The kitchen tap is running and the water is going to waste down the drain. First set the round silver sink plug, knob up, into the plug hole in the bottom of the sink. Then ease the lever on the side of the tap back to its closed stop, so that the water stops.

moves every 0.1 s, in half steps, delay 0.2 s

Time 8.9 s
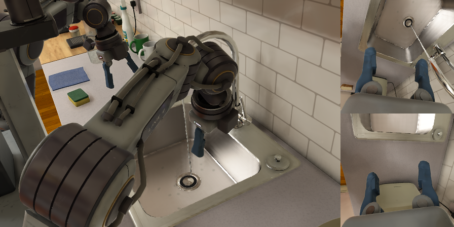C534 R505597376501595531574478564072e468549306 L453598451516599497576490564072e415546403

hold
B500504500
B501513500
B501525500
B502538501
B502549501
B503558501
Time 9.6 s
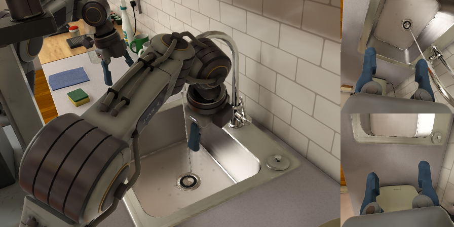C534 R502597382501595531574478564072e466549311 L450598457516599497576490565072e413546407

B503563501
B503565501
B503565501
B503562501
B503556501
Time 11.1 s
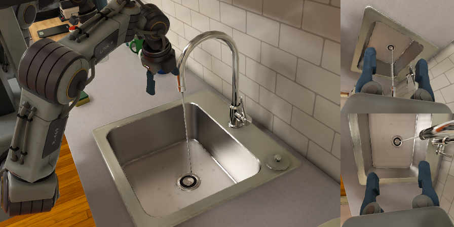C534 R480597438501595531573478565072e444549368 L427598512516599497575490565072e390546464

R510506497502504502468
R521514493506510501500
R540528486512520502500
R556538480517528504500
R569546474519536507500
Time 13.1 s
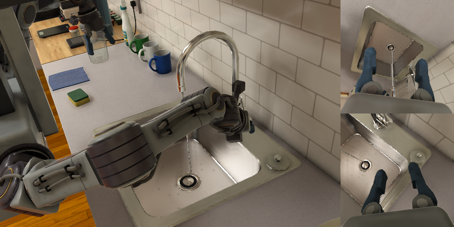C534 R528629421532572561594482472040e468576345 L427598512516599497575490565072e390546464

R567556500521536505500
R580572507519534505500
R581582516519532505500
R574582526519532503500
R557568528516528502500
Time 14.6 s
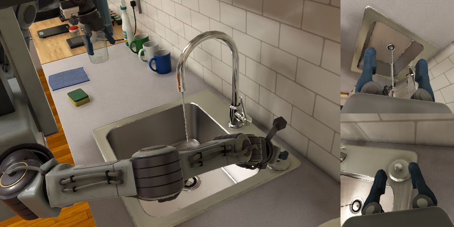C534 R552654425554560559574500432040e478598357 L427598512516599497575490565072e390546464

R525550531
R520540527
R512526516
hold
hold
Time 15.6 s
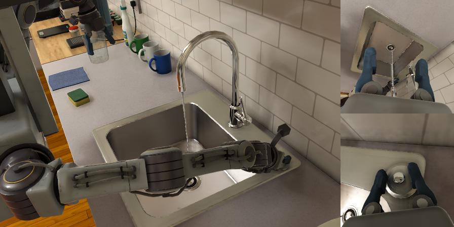C534 R557664432554560559574500432034e479609370 L427598512516599497575490565072e390546464

hold
hold
hold
R500498500
R497488496
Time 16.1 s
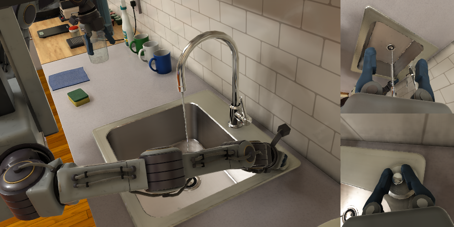C534 R557664432554560559574500432015e479609370 L427598512516599497575490565072e390546464

R495476493
R493466491
R493466491
R493474493
hold
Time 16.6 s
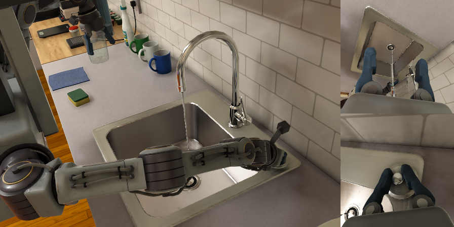C534 R557660431554560559574500432015e479606368 L427598512516599497575490565072e390546464

hold
hold
hold
R484500504
R463502511
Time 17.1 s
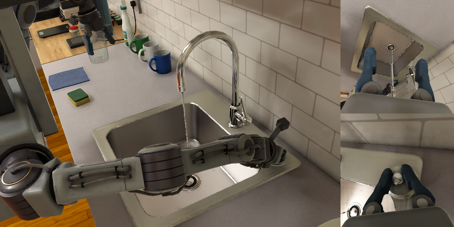C534 R556658430554560559574500432015e479603366 L427598512516599497575490565072e390546464

R432504520
R405508528
R388512535
R379520540
R377532546
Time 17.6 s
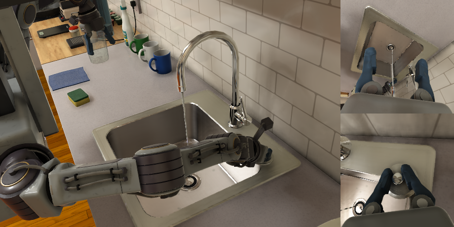C534 R544659434554560559573500432015e478600361 L427598512516599497575490565072e390546464

R380542550
R384556551
R392566552
R399576555
R405580556
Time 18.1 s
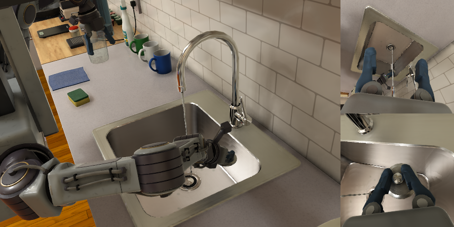C534 R519667444554560559573500432015e478599361 L427598512516599497575490565072e390546464

R407582558
R409586556
R417592555
R429600551
R448600542
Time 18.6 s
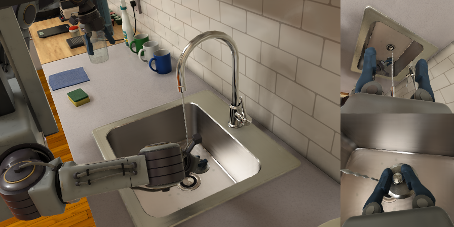C534 R499684456554560559574500432015e478610374 L427598512516599497575490565072e390546464

R466594531
R483576521
R492558513
R499538506
R501524504
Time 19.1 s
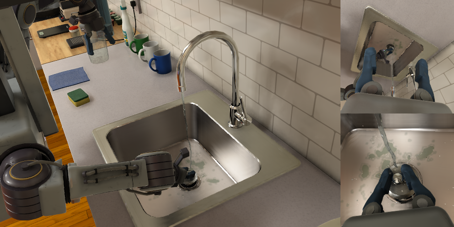C534 R490704464554560559574500432015e472626387 L427598512516599497575490565072e390546464

hold
R500506500
hold
hold
hold
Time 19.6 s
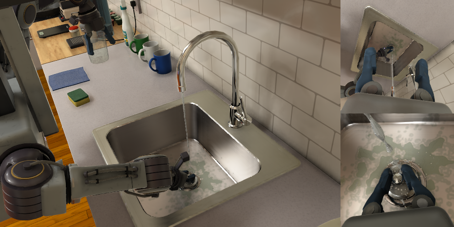C534 R490708464554560559574500432014e469629389 L427598512516599497575490565072e390546464

hold
hold
hold
hold
hold
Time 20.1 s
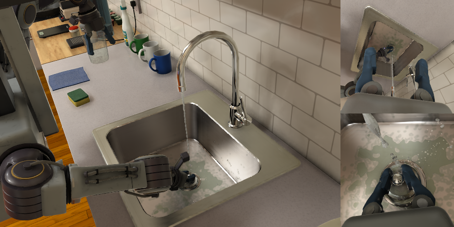C534 R490708464554560559574500432014e469630389 L427598512516599497575490565072e390546464

hold
hold
hold
hold
hold
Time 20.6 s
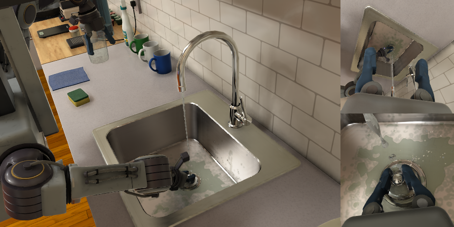C534 R490708464554560559574500432014e469630389 L427598512516599497575490565072e390546464

hold
hold
hold
hold
hold
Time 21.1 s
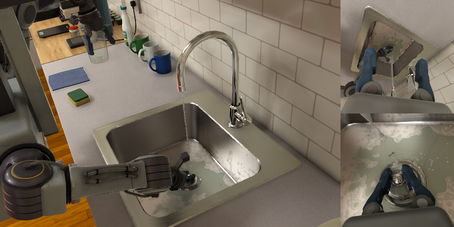C534 R490708464554560559574500432014e469630389 L427598512516599497575490565072e390546464

hold
hold
hold
hold
hold
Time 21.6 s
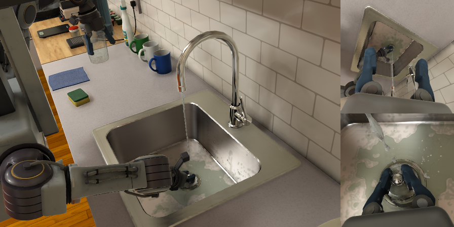C534 R490708464554560559574500432014e469630389 L427598512516599497575490565072e390546464

hold
R500502500500500500519
Re499494506
hold
hold
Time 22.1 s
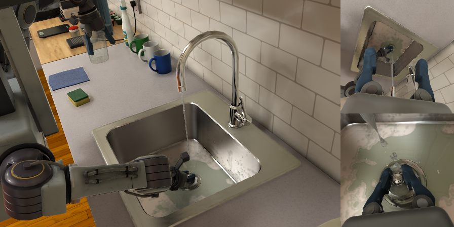C534 R490708464554560559574500432014e469630389 L427598512516599497575490565072e390546464

hold
hold
R501492494
R497476492
R496446486
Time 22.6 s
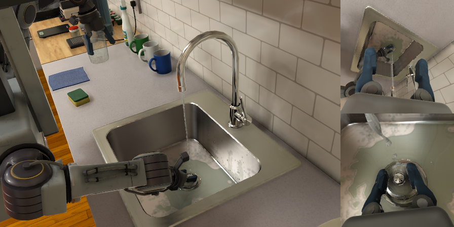C534 R490708465554560559574500432032e469629390 L427598512516599497575490565072e390546464

R501416482
R515392476
R532380471502500498500
R548374471505502495467
R558374471505502493500
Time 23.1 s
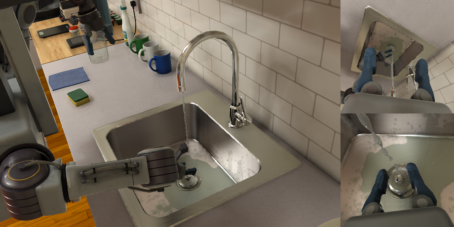C534 R491693461554560559574500432033e474620385 L427598512516599497575490565072e390546464

R562374471505502495500e513420437
R563376473505500495500e507424440
R567376476505502495500e500426445
R570378484505502495500
R579384499
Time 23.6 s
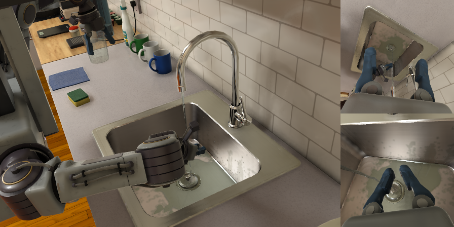C534 R502667455557556561573500432005e478604371 L427598512516599497575490565072e390546464

R585394516
R594406533
R598422548
R594442551
R584464546
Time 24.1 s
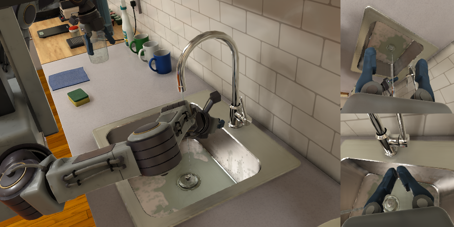C534 R520644457558554561573500431000e477593367 L427598512516599497575490565072e390546464

R566482535502500498500
R548494525
R537500517
R531500516
R528502512
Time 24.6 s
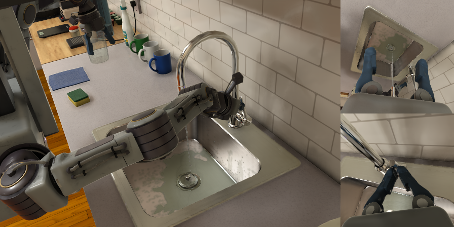C534 R535638465558553562573500431000e476593379 L427598512516599497575490565072e390546464

R522502511
R517502508
R515502506
hold
R511502504
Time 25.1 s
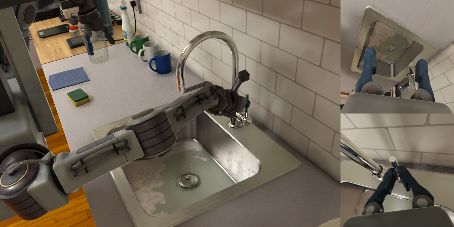C534 R540638467558553562573500431000e475596384 L427598512516599497575490565072e390546464

hold
hold
hold
hold
hold
